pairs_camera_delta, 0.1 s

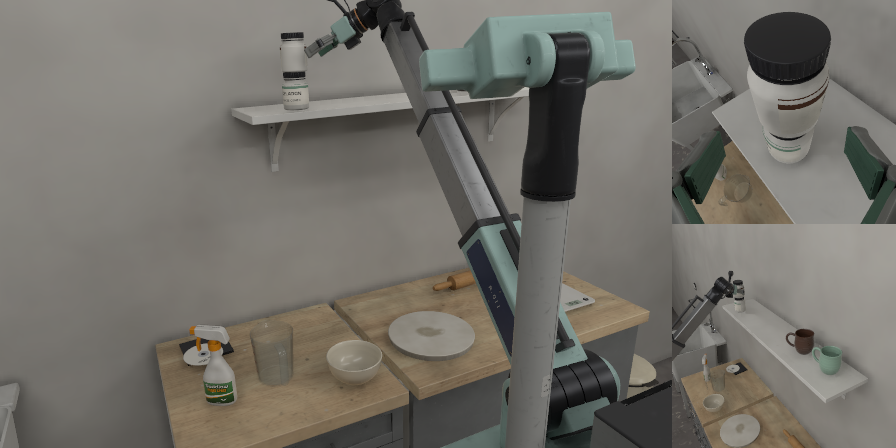R -63 -460 1401, -81 43 40, 27 -33 90, 96. Camera 890, -5 -94 -33

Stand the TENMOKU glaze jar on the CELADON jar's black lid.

position x=+49 y=+8 z=-30 rotation rx=+0.0 ry=+0.0 rz=-0.1
